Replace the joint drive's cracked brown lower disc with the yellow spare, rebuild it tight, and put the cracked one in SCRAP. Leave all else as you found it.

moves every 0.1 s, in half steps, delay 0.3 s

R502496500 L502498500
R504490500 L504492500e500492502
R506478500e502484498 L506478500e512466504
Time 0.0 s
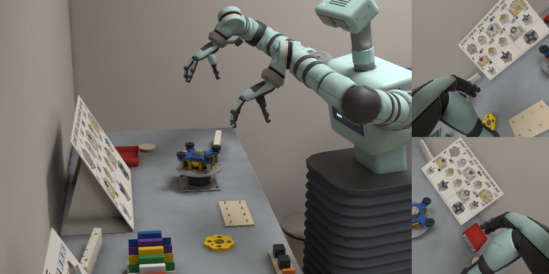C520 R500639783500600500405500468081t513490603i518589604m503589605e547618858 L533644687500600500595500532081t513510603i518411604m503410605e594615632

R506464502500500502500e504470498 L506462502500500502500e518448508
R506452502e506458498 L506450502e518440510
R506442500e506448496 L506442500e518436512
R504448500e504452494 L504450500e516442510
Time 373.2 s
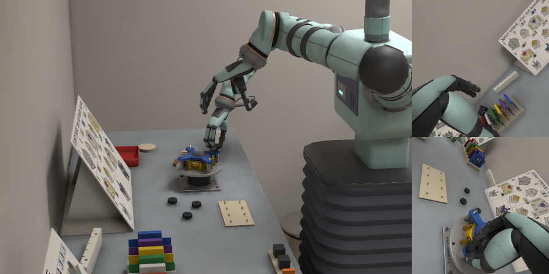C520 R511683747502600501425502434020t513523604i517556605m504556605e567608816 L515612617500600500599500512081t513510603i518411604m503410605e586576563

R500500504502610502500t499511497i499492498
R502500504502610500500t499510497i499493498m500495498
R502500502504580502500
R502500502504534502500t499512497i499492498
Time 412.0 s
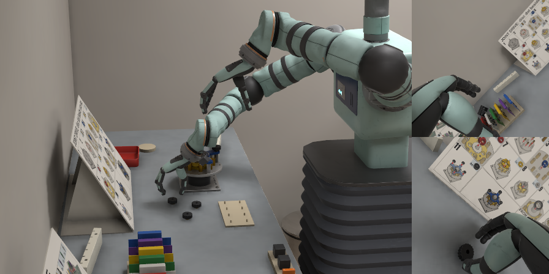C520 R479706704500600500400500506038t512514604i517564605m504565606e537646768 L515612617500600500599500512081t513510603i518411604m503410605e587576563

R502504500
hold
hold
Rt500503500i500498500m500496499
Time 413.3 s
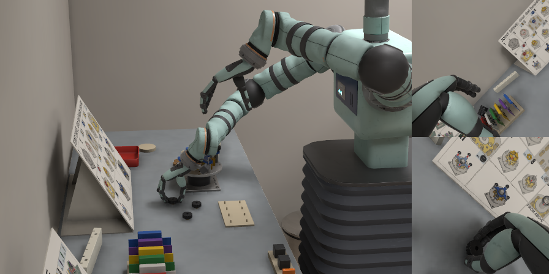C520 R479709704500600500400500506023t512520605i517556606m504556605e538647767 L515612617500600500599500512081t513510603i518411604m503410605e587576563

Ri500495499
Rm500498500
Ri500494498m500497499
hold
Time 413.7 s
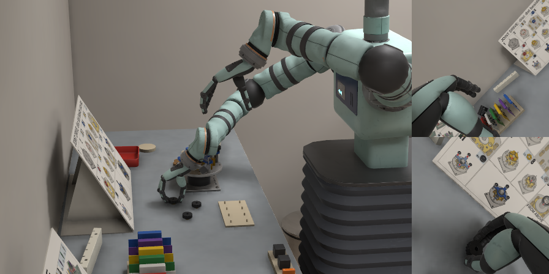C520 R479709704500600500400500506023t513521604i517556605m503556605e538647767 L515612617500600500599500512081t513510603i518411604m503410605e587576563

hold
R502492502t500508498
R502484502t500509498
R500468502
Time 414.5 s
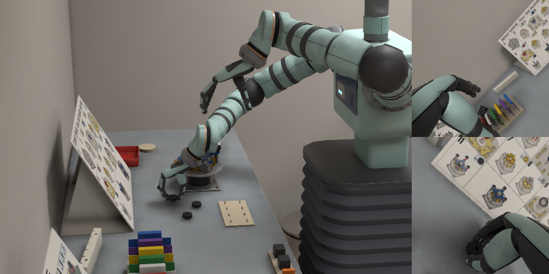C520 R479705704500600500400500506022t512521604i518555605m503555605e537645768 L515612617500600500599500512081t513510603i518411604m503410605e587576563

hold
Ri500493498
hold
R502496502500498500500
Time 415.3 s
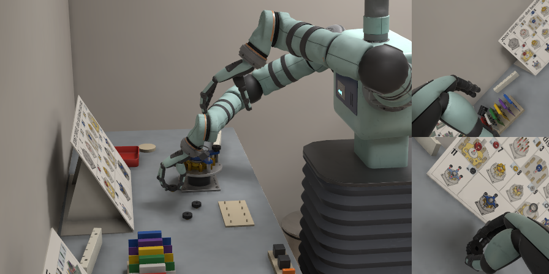C520 R479699705500600500400500501021t512521604i518555605m503555605e537643770 L515612617500600500599500512081t513510603i518411604m503410605e587576563

R507468524500412498500
R507468524498410498500
R505466526498410498500
R503464526500410500500
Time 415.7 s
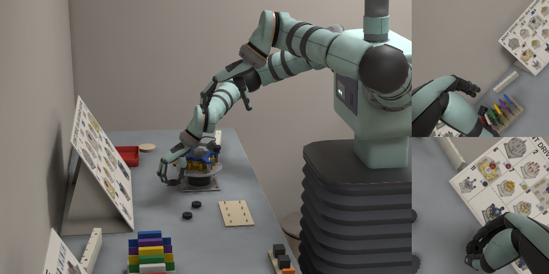C520 R480695708500600501410501457021t513522605i518555605m503555605e536632782 L515612617500600500599500512081t513510603i518411604m503410605e587576563

R501464524498410500500
R504464520498408498500
R506464520498406498500
R506466520498408498500
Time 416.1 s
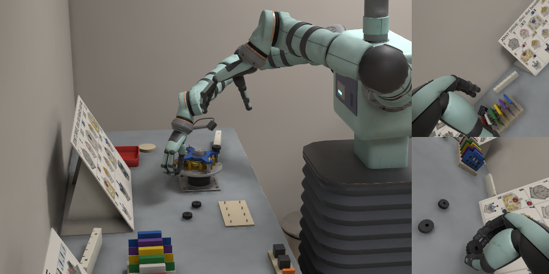C520 R480688713499600502457502410021t513522605i518555605m503555605e536623786 L515612617500600500599500512081t513510603i518411604m503410605e587576563

R506468520500408498500
R507470522500408498500
R507476522500408498500
R507484522502408500500
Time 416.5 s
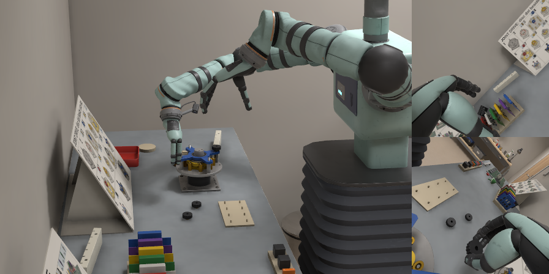C520 R481682718499600500525500403021t513522605i518555605m503555605e531624778 L515612617500600500599500512081t513510603i518411604m503410605e587576563

R506492520502408500500
R509496522502408500500
R509496522504408500500
R507496522504408500500
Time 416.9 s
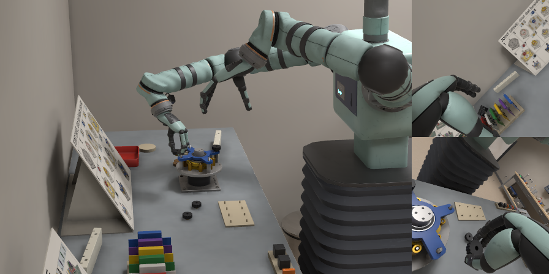C520 R482678722499600499581500442021t513522605i518555605m503555605e525622762 L515612617500600500599500512081t513510603i518411604m503410605e587576563

R507496524502408500500e495486470
R507496524502410502500e494478492
R507496524502412500500e496474506
R507498522502420500500e496476514
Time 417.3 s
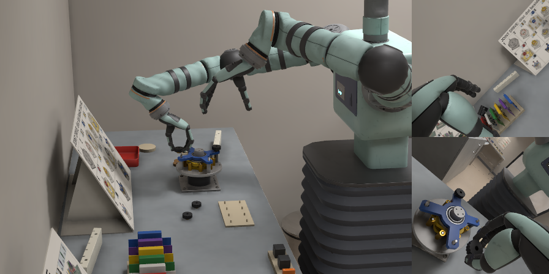C520 R483678727500600499600500508021t513522605i518555605m503555605e523620754 L515612617500600500599500512081t513510603i518411604m503410605e587576563

R506508514502450500500e500494508
R504516506500480500500e502512498
R502512502
hold
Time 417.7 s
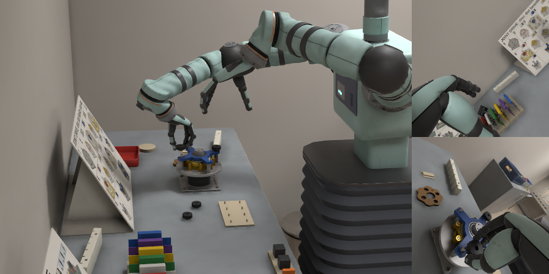C520 R484678731500600500577500564021t513522605i518555605m503555605e523615757 L515612617500600500599500512081t513510603i518411604m503410605e587576563

hold
R504496502
hold
Rt500510497i499492498m501497499
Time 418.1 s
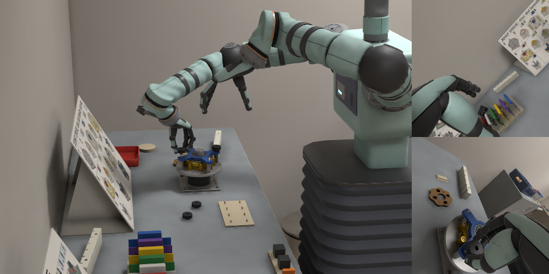C520 R484681732500600500574500567021t513522605i518555605m503555605e523617756 L515612617500600500599500512081t513510603i518411604m503410605e587576563

R502498502
R502502504
R502506506
R502510504
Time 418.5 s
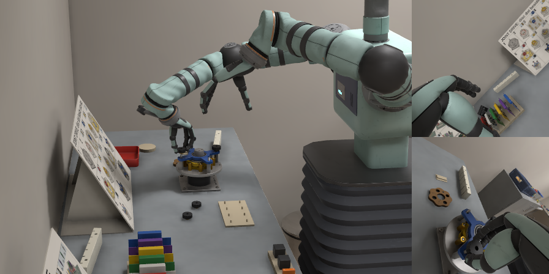C520 R484681732500600500574500567021t512521604i518555605m504555605e523617757 L515612617500600500599500512081t513510603i518411604m503410605e587576563

R502510502
R502506500
hold
hold
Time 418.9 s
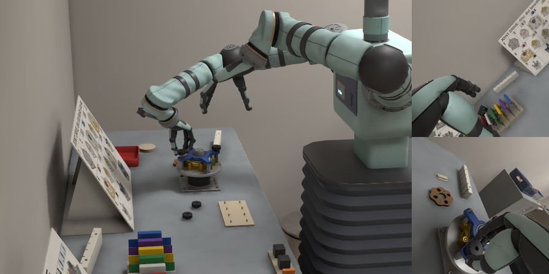C520 R484683732500600500574500567021t512521604i518555605m504555605e524619756 L515612617500600500599500512081t513510603i518411604m503410605e587576563

hold
R502498500500516500500t503517495i499488496m500494498
R500498500500538500500t504526491i499482494m500491497
R500498500500570500500t504527490i499482493
R502498500500596500500t504525491
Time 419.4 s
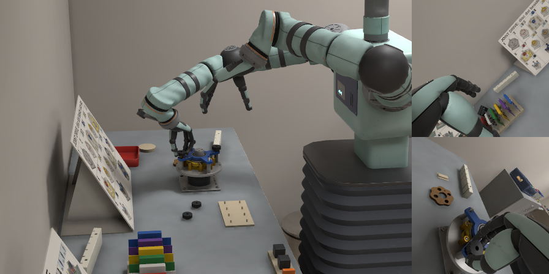C520 R484683732500600500577500563021t512522604i518555605m504555605e524619756 L515612617500600500599500512081t513510603i518411604m503410605e587576563

R502498502500606500500t504522492i498484494
R502498502500608502500t503518494i498486495m500493498e511518548
R502498502498610502500t502515495i499488496m500495498e520532574
R502498502498610500500t501513496i500489497
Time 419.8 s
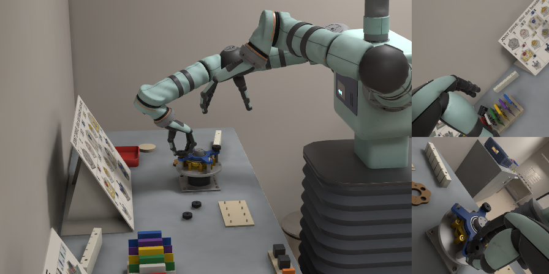C520 R484683732500600501600500504020t513523604i518555605m504555605e524619756 L515612617499600500599500512081t513510603i518411604m503410605e587576563

R500498502498610500500t500512497
R500498502498610500500t500512497m501496499
R500498502498610500500t500511497
R500498504498610502500t500513497
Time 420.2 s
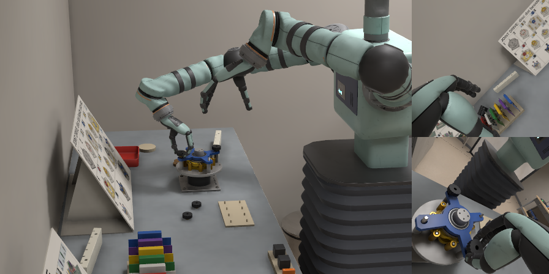C520 R484683732500600501577501437020t514523604i518556605m503555605e530623775 L515612617500600500599500512081t513510603i518411604m503410605e587576563

R500498504500610502500t501514496i499488496
R500498504500608502500t501516495i498487496m500495498
R500500504498600502500
R502500504498592502500
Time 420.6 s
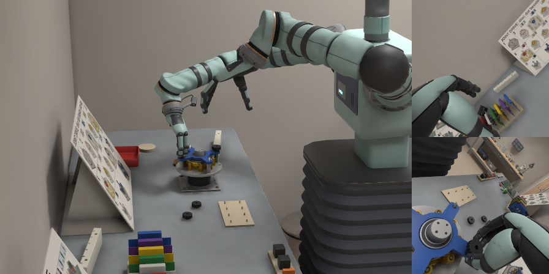C520 R484683732500600502505501400021t513522604i518556605m504555605e541622794 L515612617499600500599500512081t513510603i518411604m503410605e587576562

R502498504498588502500t500518494i499486495m500494498
R502500502498586500500t500519494i500485495e510514508
R502500502498588500500
R502498504500598502500t501520493i500485495m501493498
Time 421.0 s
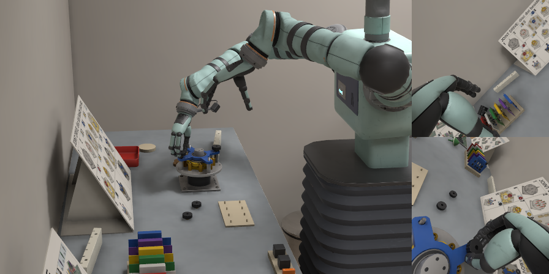C520 R484683732501600502436502423020t514523604i517556605m504555605e546615801 L515612617500600500599500512081t513510603i518411604m503410605e586576563

R502498504502606502500t501520494
R502498502502608502500t501518494m500494498
R502498502502600502500t501517495i498487496
R502498502502562502500t501515496i498489497m500495499
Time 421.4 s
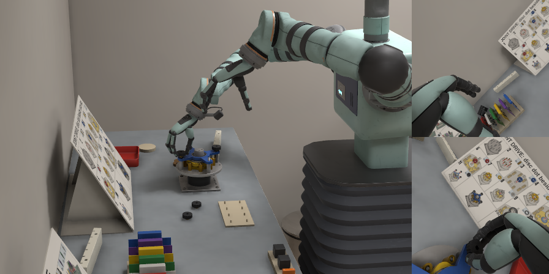C520 R484683732501600500401501484020t513523604i518556605m504555605e544623797 L515612617500600500599500512081t513510603i518411604m503410605e587576563

R502498502502522502500t501513496i499490497m501496498
Rt501512497i499491498m501497499
Rt501510498i499492498
Rt501508498i499494498m500498499
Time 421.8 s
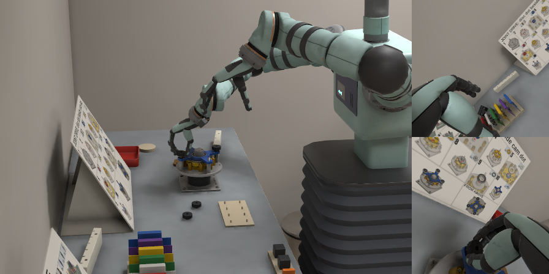C520 R484683732500600500409500541021t512522604i517555605m504555605e539628789 L515612616500600500599500512081t513510603i518411604m503410605e587576563

R502498502500496500500t500503499i500498499m500499499
R504498502500490498500t499500500i501500500m500501500
R504498504500476500500t500499500i500501500m500501500
R502498502500458500500t500498500i500502500m500502500
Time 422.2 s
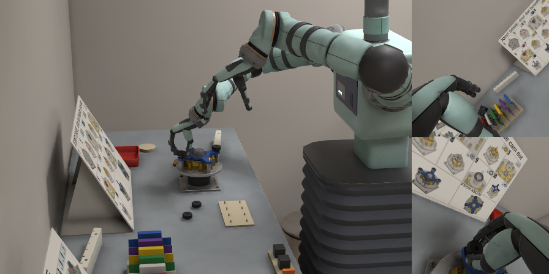C520 R484683732499600500409499540022t512521604i517556605m504555605e539628789 L515612617500600500599500512081t513510603i518411604m503410605e587576563

R502498502500428500500t500498500i500502500m500503500
R502498502500404500500t500496500i500504500m500505500
R504498502500394498500t500497500
R504496502498392498500i500503500e511452526
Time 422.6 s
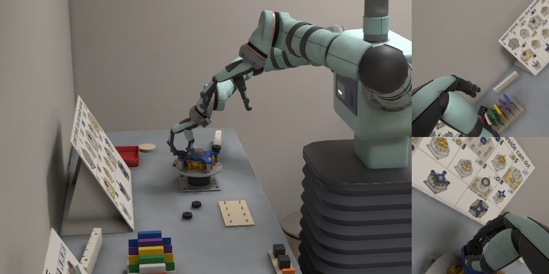C520 R484684732500600500400500508027t513519604i518558605m504558605e543625795 L515612617500600500599500512081t513510603i518411604m503410605e587576563

R500494502496398500500
R496492502498406502500
R496494500498408502500
R498494498498402500500
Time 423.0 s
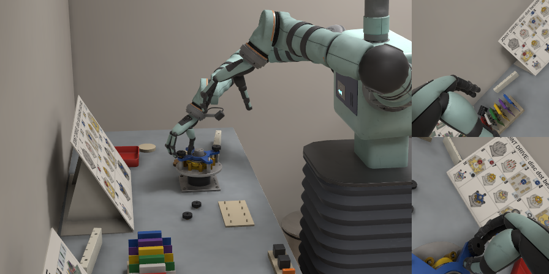C520 R485684733502600502419502442033t513516604i518562605m504562605e546617801 L515612617500600500599500512081t513510603i518411604m503410605e587576563

R500494498496398498500
R502494498496394498500
R502496498498392500500
R502496496500392500500
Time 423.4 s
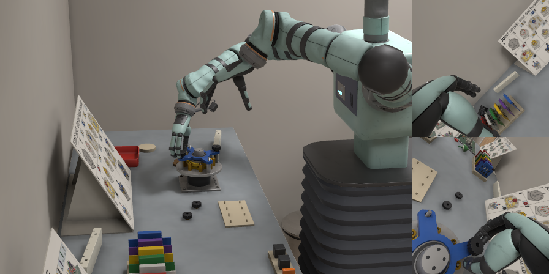C520 R484684733500600502477502403033t513516604i518562605m504562605e542621796 L515612617500600500599500512081t513510603i518411604m503410605e587576563

R502496496502392500500
R502494498502392500500
R502494498502392500500
R502496498502392500500
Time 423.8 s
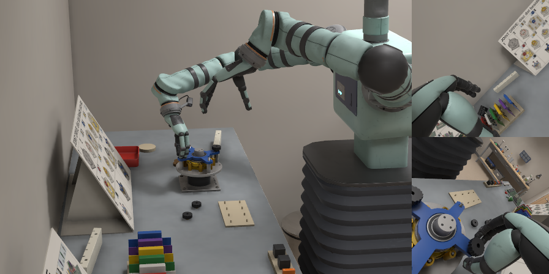C520 R484684733500600500564500423034t513516604i518562605m504562605e531625778 L515612617500600500599500512081t513510603i518411604m503410605e587576563

R504496498502392500500e480488412
R504496498502392502500
R502494500504392502500e493490464
R502496502504392502500e494484486
